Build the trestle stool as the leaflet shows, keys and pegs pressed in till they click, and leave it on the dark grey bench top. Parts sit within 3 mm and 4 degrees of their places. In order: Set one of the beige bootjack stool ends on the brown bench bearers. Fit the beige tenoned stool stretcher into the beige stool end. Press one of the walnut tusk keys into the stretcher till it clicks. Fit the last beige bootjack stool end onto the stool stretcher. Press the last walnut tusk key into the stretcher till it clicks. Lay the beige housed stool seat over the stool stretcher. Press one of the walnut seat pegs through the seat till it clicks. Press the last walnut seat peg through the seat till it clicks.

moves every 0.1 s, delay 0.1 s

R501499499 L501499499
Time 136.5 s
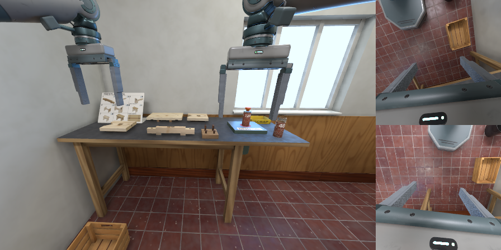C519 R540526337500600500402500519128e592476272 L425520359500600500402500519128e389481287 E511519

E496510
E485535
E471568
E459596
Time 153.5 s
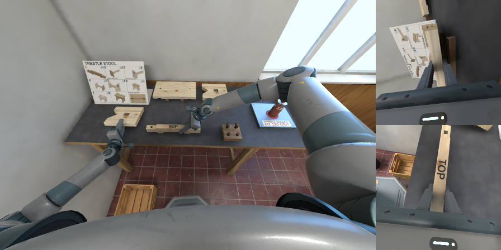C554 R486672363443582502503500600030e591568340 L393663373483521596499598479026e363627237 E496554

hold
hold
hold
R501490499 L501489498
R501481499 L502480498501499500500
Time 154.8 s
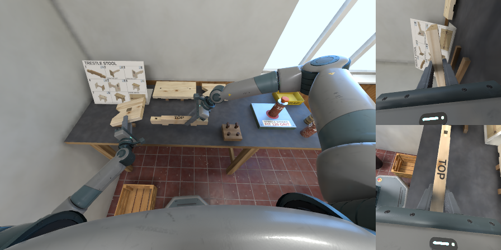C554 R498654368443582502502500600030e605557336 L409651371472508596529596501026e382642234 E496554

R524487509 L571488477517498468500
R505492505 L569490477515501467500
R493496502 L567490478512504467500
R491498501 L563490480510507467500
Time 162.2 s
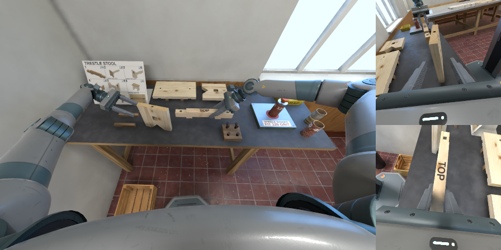C554 R532649375436576501503501600030e630564318 L423641377591537481479501402070e377595307 E496554

L503504500
hold
hold
hold
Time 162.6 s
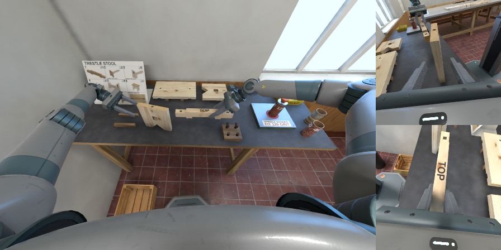C554 R532648375436576501503501600030e630564318 L423643378590537477475500403070e386593315 E496554

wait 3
L502498497
L503498496
hold
L502498495
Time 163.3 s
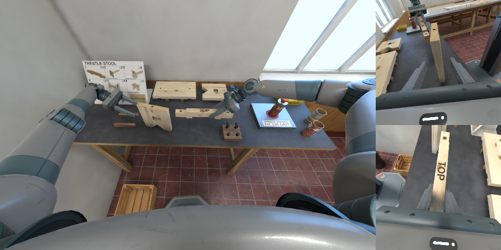C554 R532649375436576501503501600030e630564318 L424643378590537477475501403070e386593315 E496554

L501498496
hold
hold
L504500497
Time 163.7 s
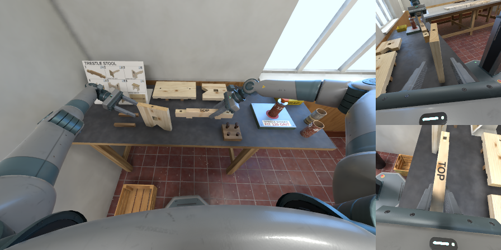C554 R532648375436576501503501600030e630564318 L424643378590537477475501403070e385593314 E496554

L508502496499499500490
L514504495
L518506493
L521507492
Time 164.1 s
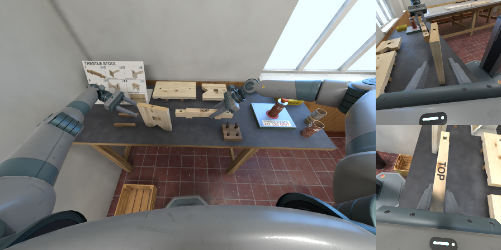C554 R532649375436576501503501600030e630564318 L427644377590537478476500403060e384595312 E496554

L521507492
L517505494
L512504495
hold
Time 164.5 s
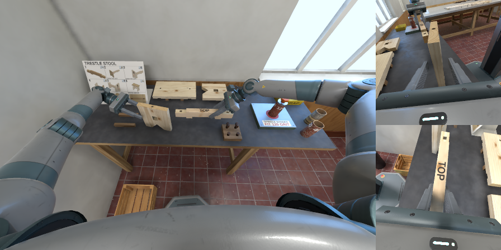C554 R532648375436576501503501600030e630564318 L433646376590537478476499403060e382599309 E496554

hold
L502499498
L501499498500500500460
L501499498500500500460
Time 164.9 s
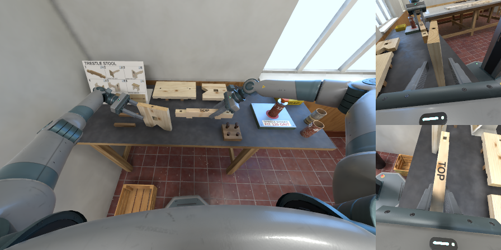C554 R532649375436576501503501600030e630564318 L434647376590537478476500403058e382600308 E496554

L500499498500500500460
L500499498501500501490
L500499498501500501490
L500498498500500500490
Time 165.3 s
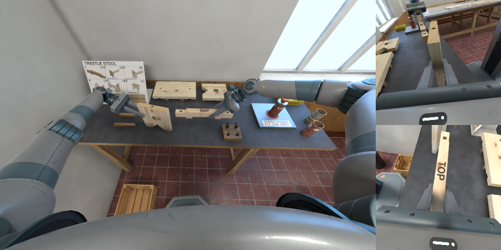C554 R532649375436576501503501600030e630564318 L434647376590537478476500403026e382600308 E496554

hold
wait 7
L500498499
hold
hold
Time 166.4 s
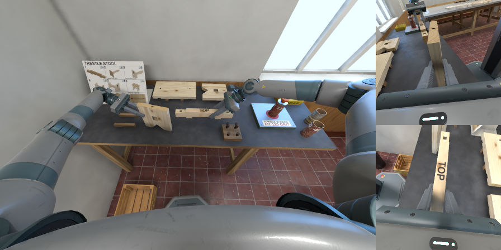C554 R532648375436576501503501600030e630564318 L434647376590537478476500403026e382600308 E496554

hold
hold
L500490498
L500484499501498500500e490494496
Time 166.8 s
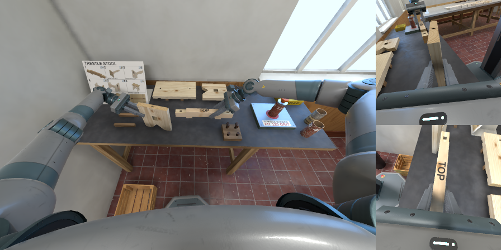C554 R532648375436576501503501600030e630564318 L434647376590537477476499403026e382600308 E496554

L499480499502490498500
L499481499502480495500
L497483497502472493500
L497483495503467491500
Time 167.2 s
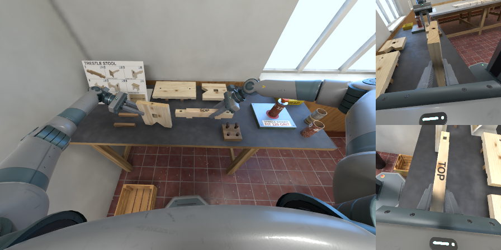C554 R532648375435576501503501600030e630563317 L434642376592538490489502401026e373600301 E496554

L498484493502466491500
L500485491502465491500
L503487490501466492500
L506489489501466492500e473502438
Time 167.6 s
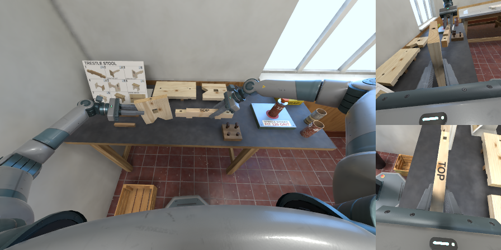C554 R532648375436576501503501600030e631564318 L434639375591530527527504404026e358605276 E496554

L510491488500467492500
L512493487500468493500
L515495487499472494500
L516496487499476495500
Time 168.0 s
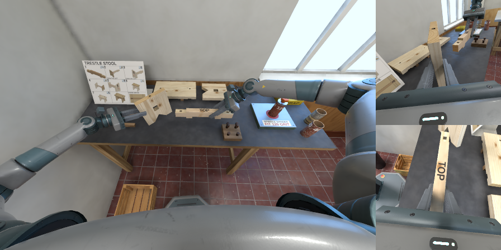C554 R532648376436576501503501600030e630564318 L437637372576525560562501421026e349604258 E496554

L515496489500481495500
L514496490500484496500
L517497490499483496500
L522500488498481496500e508499524
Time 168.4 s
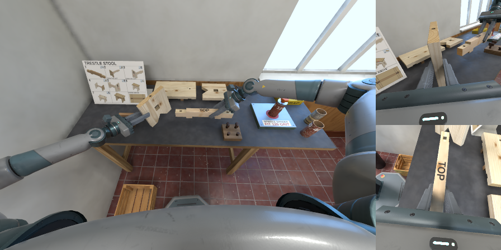C554 R532648376436577501503501600030e630564318 L441637369561523576578497438026e344594259 E496554

R500498498 L527503485497477497500
R499498497 L531506483496475498500
R497498495 L534509481495474500500
R495498494 L537511480494474501500
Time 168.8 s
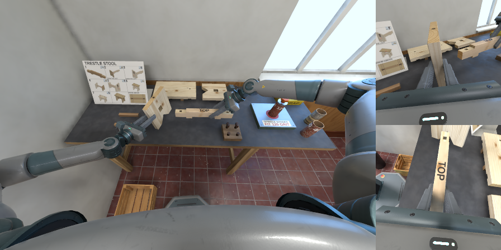C554 R532649375436577501503501600030e630564318 L449638365540525588592493461026e348596268 E496554

R494498493 L538511479493475504500
R493498492 L537511479493476506500
R493498491 L533507483494482507500e569548533
R494498491 L529503488496488506500e557535526
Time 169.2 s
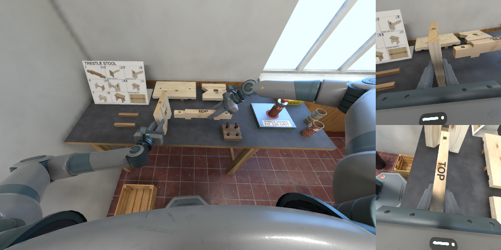C554 R530649373436577501503501600030e630563318 L461643359512535593599496489026e366614280 E496554

R495498493 L520499495e537519517
R495498494 L513498498e522510509
L506498499502499500500e511505504
L503497499e506502502
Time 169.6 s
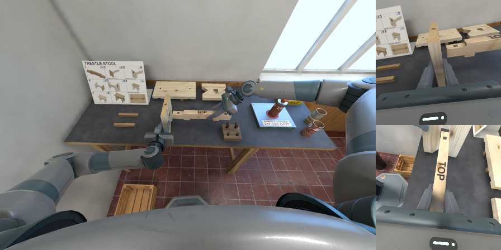C554 R528648372435576501503501600030e630563318 L467644357503539592600500496026e380623286 E496554

hold
L501497499
L500498499502500500500
hold
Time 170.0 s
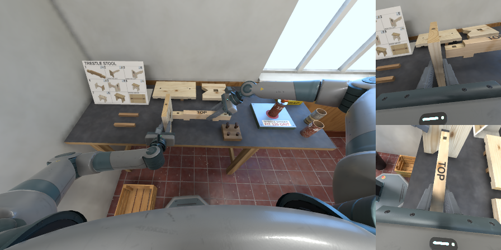C554 R528648371436576501503501600030e630563318 L468644357503538592600500497026e382624287 E496554

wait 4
L499498499
hold
hold
R498499498499500500500
R495500497498500500500
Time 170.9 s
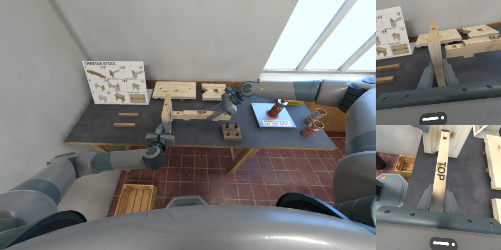C554 R528648371436576501503501600030e630563318 L468644357503538592600500497026e382624287 E496554

R493500497
R492499498
R491499498
R490498499
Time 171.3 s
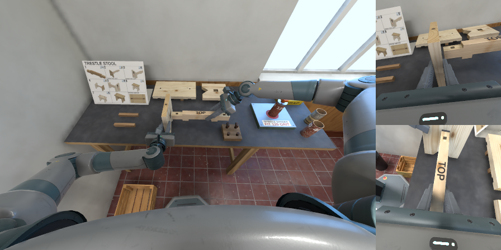C554 R526649371436577499503503600030e628563320 L468644357503538592600500497026e382624287 E496554

R487498499
R484498499
R480498499
R477498499
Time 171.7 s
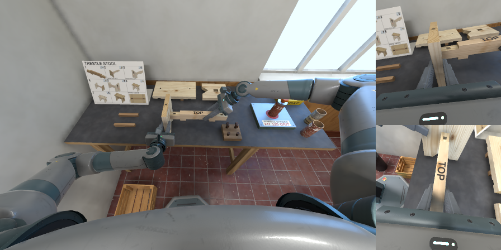C554 R522649371436577500503503600030e626563322 L468644357503538592600500497026e382624287 E496554

R474498499 L499498499502500500500
R472499499 L499499499
R473501499501500500500 L499501499503500500500
R476502499502500500500 L500503499
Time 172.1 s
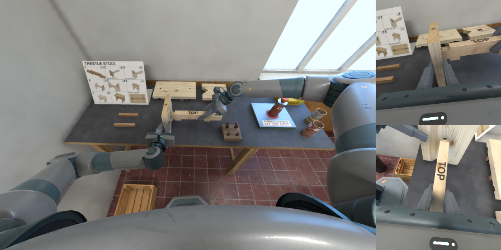C554 R514649371436577500503503600030e621563325 L468644357503538593600500497026e382624287 E496554

R480503499 L500504499504500500500
R485503499502499501500 L500504498
R491502498 L500503498
R496502498 L500502498502500499500
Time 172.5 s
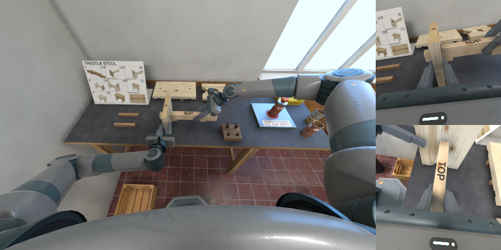C554 R508651372436577501503501600030e617563329 L468646357503536593600501497026e382625285 E496554

R499501498501499500500 L500501499
L500500499
R501499498 L500499499502500500500
Re497499502
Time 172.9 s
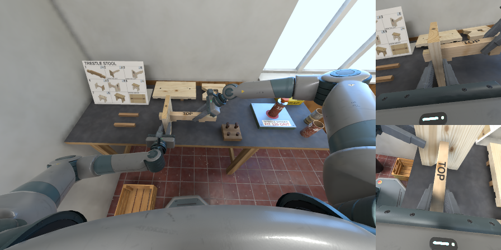C554 R507651372436577502503500600030e616564329 L468647357503535594600500497026e382625284 E496554

hold
hold
hold
hold
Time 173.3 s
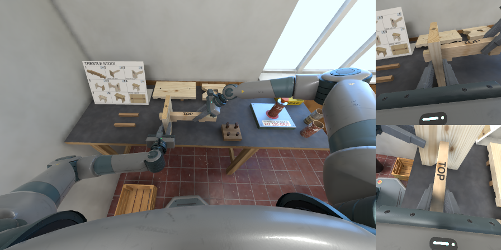C554 R508652372436577502503500600030e616563329 L468647357503535594600500497026e382626284 E496554

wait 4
R500499498500500500530
hold
R500499498
hold
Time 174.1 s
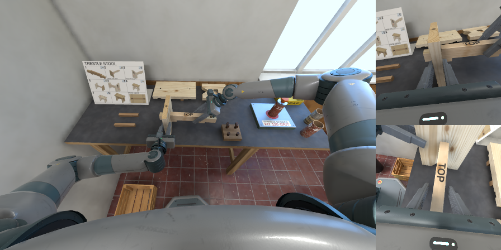C554 R508652372436577502503500600060e616563329 L468647357503534594600500497026e382626284 E496554

R503495498
R509488498
R515480498
R520475498501500499500
R526472497501500497497
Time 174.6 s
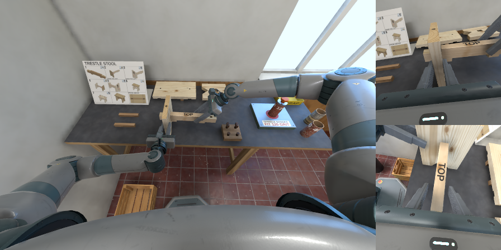C554 R510649371436577502503500600060e618561328 L468647357503534594600500497026e382626284 E496554

R533469496502500494500
R543473493502500488496
R554481490502500480500
R564492488502500474497e507455492
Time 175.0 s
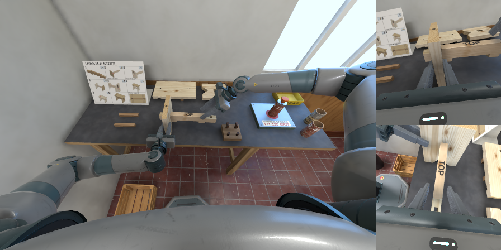C554 R520640371440580503503498600053e625554324 L468647357503534594600501497026e382626284 E496554

R570502489501500469500e501459496
R572511491499500466500e492467503
R569518493497501464500e485481510
R560523495496501465500e478494517
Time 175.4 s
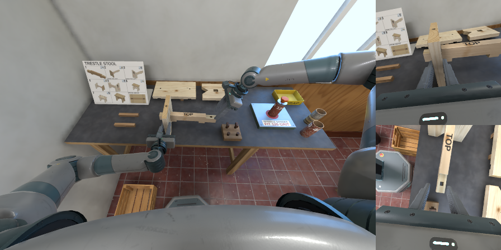C554 R541640368467594505502496600050e627541321 L468647358503534594600500497026e382626285 E496554

R548525498496501468500e472503522
R532526499497500475500e473514522
R518527499e483521515
R508523499
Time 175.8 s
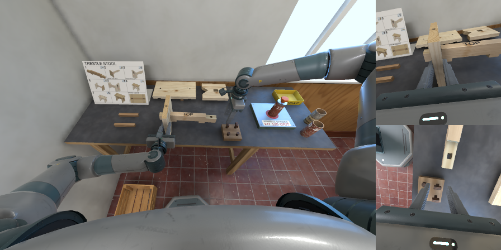C554 R557647367500600501502499600050e621540326 L468647358503534594600501497026e382626284 E496554

R503518498500500497500
R501511499
hold
hold
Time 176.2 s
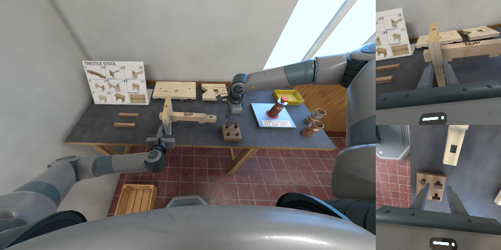C554 R560654366507600500502500600050e618545328 L468647357503534594600501497026e382626284 E496554

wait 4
R499499499
R499499500
hold
hold
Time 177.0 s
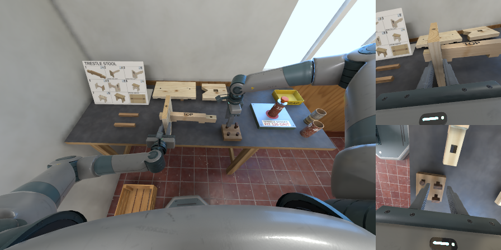C554 R560655367507600500502500600050e618546328 L468647357503534594600500497026e382626284 E496554

hold
R500505498500501500500
R500512497499501500500
R500519497
R500521498
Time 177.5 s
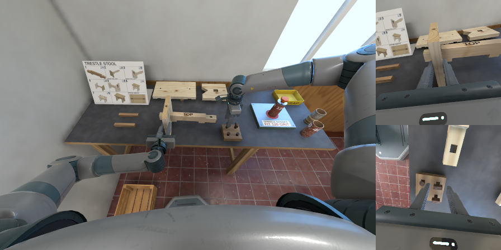C554 R560656367507600500503500600050e618547329 L468647358503534594600500497026e382626284 E496554

R499518499
R499511499
R499506499
hold
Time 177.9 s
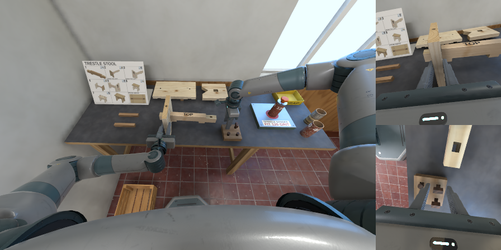C554 R560662366507600499503501600050e617550329 L468647357503534594600500497026e382626284 E496554

hold
hold
R500499499500500500460
R500499499500500500460
